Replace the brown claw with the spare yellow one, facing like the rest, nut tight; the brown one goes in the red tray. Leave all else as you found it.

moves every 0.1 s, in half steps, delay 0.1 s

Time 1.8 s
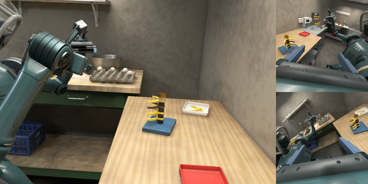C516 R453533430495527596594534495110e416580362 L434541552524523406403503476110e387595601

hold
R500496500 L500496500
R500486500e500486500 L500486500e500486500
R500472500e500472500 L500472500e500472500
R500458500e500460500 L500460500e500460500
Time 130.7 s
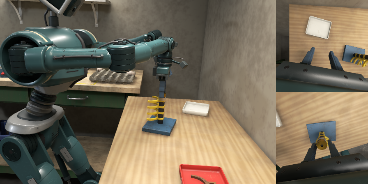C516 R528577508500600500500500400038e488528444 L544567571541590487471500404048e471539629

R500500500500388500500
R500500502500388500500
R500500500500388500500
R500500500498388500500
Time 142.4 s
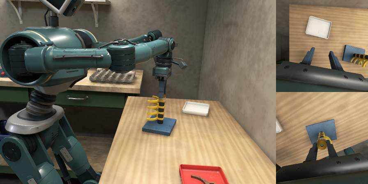C516 R528577508500600499451499413030e488528444 L544567571541590487471499404048e471539629

R500500500502578500500
R500500500502562500500
R500500500502556500500
R500500500502556500500
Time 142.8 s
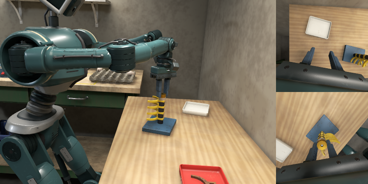C516 R528577508499600500416499445030e488528444 L544567571541590487471500404048e471539629

R500500500500558500500
R500500500500548500500
R500500500500528498500
hold
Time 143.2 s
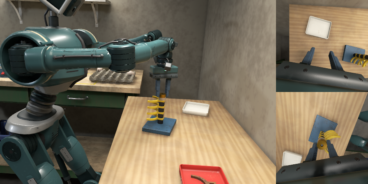C516 R528577508500600500404500472031e488528444 L544567571541590487471500404048e471539629

R500500498500504500500
hold
hold
R500500498500502500539
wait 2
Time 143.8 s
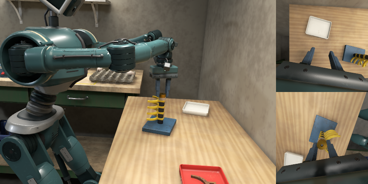C516 R528577508500600500404500473036e488528444 L544567571541590487471499404048e471539629

R500500502500502500500
R500500502
hold
hold
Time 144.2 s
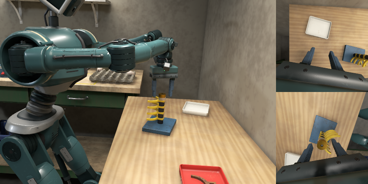C516 R528577508500600500403500474070e488528444 L544567571541590487471500404048e471539629

hold
R500488500
R500468500
R493450491502494498500
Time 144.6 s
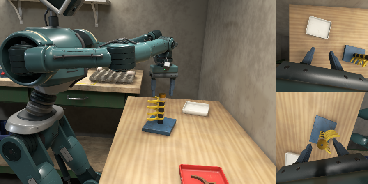C516 R528575508500600500403500474070e487526444 L544567571541590487471500404048e471539629

R482442474507486493500
R470452456511478488500
R464472442512472484500
R460490439514468484500
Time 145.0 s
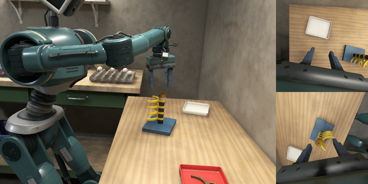C516 R523565499508599507409510461070e485523430 L544567571541590487471499404048e471539629

R458496439514466484500
R458494439514466484500
R460492441514468484500
R465496446511472488500
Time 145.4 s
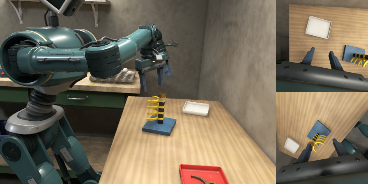C516 R514564487517596520422526442070e475527408 L544567571541590487471499404048e471539629

R472496459509478491500
R483498476505486493500
R492498489502494498500
R498500498
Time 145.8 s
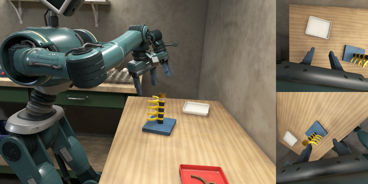C516 R510563480519595526431532435070e469530399 L544566571541590487471499404048e471539629

hold
hold
hold
hold
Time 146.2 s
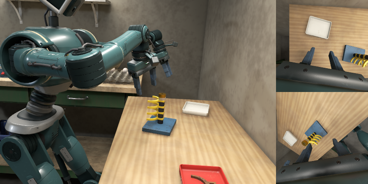C516 R510563481519595526431532435070e469530400 L544567571541590487471500404048e471539629

hold
hold
hold
hold
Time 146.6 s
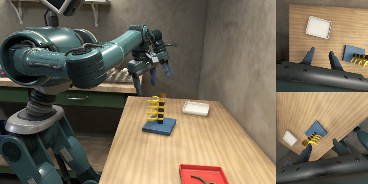C516 R510563481519595526431532435070e470530400 L544567571541590487471500404048e471539629

hold
hold
hold
hold
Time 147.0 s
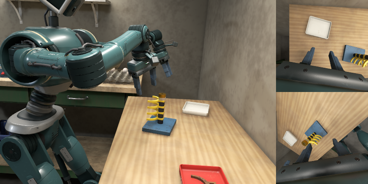C516 R510563481519595526431532435070e470530400 L544567571541590487471500404048e471539629

done
